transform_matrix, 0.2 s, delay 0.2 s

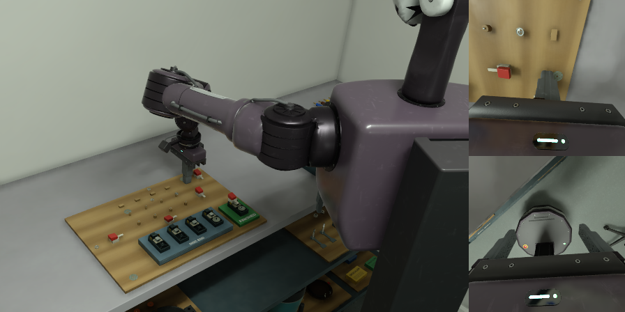R 369 -58 41, 0 0 -100, 0 -100 0, 110. L 548 353 21, 0 0 -100, 85 53 0, 0. Base. Camera -682 472 888, 83 -17 -53, -15 -99 8
right matrix: 1.000 0.000 -0.001 0.369 0.000 -1.000 -0.001 -0.058 -0.001 0.001 -1.000 0.041; gripper: 0.110
left matrix: -0.527 0.850 -0.003 0.548 0.850 0.527 -0.001 0.353 0.001 -0.003 -1.000 0.021; gripper: 0.000
base: 0.000 0.000 0.000

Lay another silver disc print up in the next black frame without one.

right matrix: 1.000 0.000 -0.003 0.369 0.000 -1.000 -0.002 -0.058 -0.003 0.002 -1.000 0.041
left matrix: -0.526 0.850 -0.004 0.566 0.850 0.526 0.001 0.363 0.002 -0.003 -1.000 0.020
